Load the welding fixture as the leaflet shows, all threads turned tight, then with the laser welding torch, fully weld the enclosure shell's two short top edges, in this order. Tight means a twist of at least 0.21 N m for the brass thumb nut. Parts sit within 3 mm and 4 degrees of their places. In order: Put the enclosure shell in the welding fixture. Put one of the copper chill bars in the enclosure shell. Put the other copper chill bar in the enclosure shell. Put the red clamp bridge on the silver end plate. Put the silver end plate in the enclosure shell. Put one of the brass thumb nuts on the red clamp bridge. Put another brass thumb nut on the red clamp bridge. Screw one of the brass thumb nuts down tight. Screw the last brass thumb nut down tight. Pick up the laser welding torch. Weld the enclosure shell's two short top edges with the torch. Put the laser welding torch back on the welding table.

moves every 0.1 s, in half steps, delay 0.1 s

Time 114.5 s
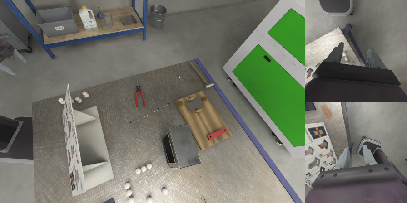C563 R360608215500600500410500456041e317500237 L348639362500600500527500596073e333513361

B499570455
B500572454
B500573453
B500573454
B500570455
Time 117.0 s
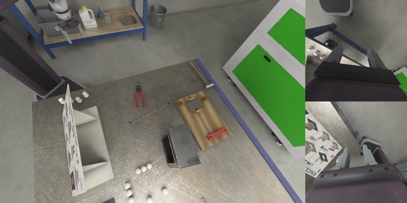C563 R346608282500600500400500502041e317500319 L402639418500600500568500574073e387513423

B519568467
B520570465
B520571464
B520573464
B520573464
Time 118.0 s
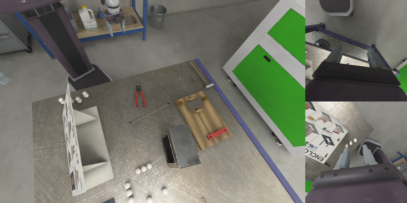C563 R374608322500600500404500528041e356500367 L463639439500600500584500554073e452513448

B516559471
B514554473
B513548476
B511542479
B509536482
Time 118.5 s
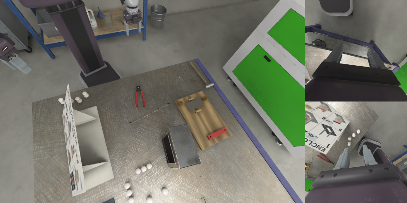C563 R386608334500600500407500536041e373500380 L486639442500600500589500546073e475513452

B507530486
B506522490
B504515493
B502507496
B501505498
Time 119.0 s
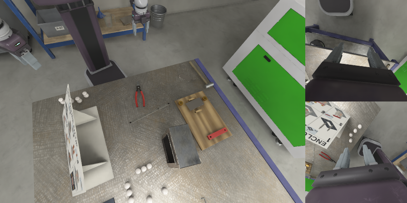C563 R392608338500600500408500540041e379500385 L495639443500600500591500542073e484513454

B502508498
B504516497
B506524496
B508532494
B509540492
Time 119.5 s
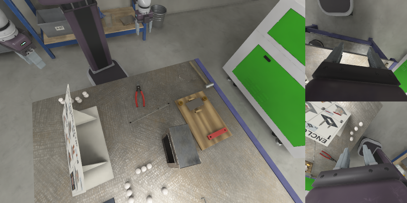C563 R398608342500600500409500541041e387500389 L503639445500600500591500541073e493513456

B511546490
B513552489
B514557489
B515562488
B516566487
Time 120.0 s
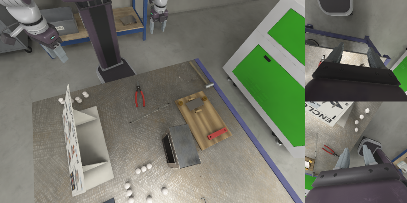C563 R419608352500600500410500544041e410500399 L528639451500600500593500538073e519513463

B517570486
B518572485
B519572485
B518572486
B518572486
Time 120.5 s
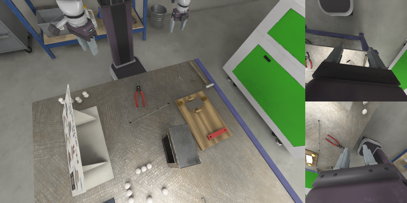C563 R449608365500600500413500549041e442500412 L562639458500600500594500533073e553513470

B517570486
B517567486
B516564487
B515560488
B513555489
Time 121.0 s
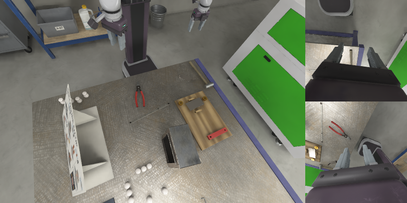C563 R476608375500600500415500553041e471500423 L594639463500600500596500528073e586513475

B512549490
B511542491
B509535493
B506528495
B504520496
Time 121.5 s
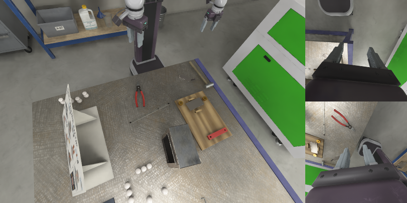C563 R493608381500600500417500556041e490500429 L614639465500600500597500525073e605513477

B503512497
B502506499
B501506499
B502511497
B504518495
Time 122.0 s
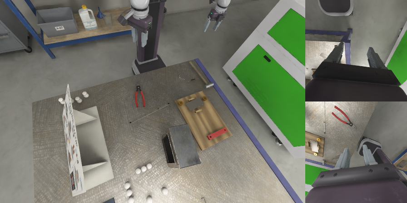C563 R496608382500600500417500556041e494500430 L618639465501600500597499525073e610513478

B507526493
B508534491
B510541489
B511547487
B513552486
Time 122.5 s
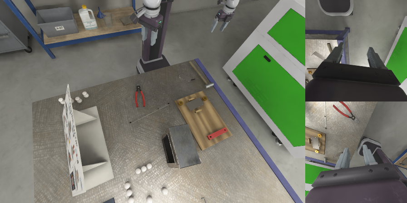C563 R511608387500600500419500559041e510500435 L635639466500600500598500521073e628513478

B514557484
B515562483
B516566482
B517569482
B518571481
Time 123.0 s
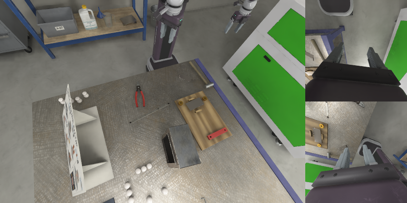C563 R536608394500600500423500564041e538500442 L664639465500600500599500515073e658513478

B518573480
B518573480
B518573480
B518572481
B517571481
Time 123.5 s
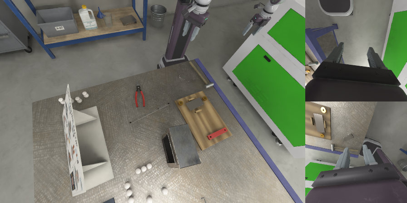C563 R565608400500600500428500569041e570500448 L699639462500600500600500508073e693513476

B517568482
B516564483
B515560484
B513556485
B512551486
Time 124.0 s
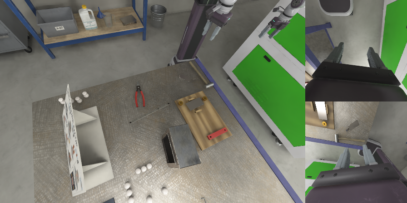C563 R591608404500600500432500573041e599500452 L728639458500600500600500502073e723513472

B511544488
B509538490
B507531491
B506524493
B504517495
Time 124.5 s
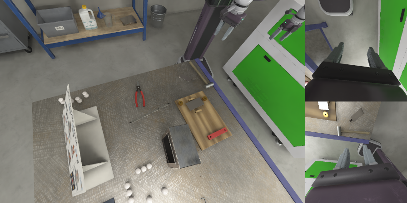C563 R606608406500600500435500576041e616500453 L745639454500600500600500498073e740513468

B502509498
B502503499
B507502498
B514505495
B522508493
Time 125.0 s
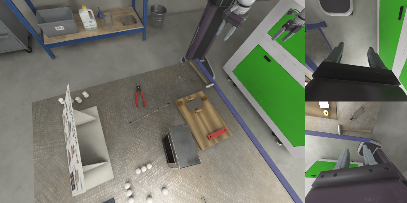C563 R607608404500600500436501577041e619500451 L747639452501600500600499497073e743513465

B529511491
B536513489
B542516486
B548518484
B554520482
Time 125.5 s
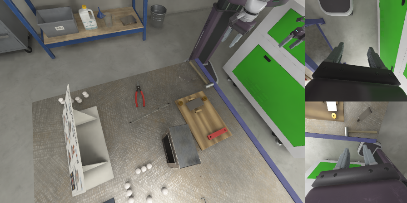C563 R613608389500600500439500579041e625500435 L754639430500600500600500493073e751513444

B559521481
B563522480
B566523479
B568524478
B569525477
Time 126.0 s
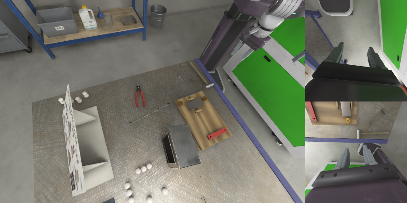C563 R619608363500600500445500584041e635500408 L763639393500600500599500486073e760513408

B570525477
B570525478
B568525478
B566524478
B564523479
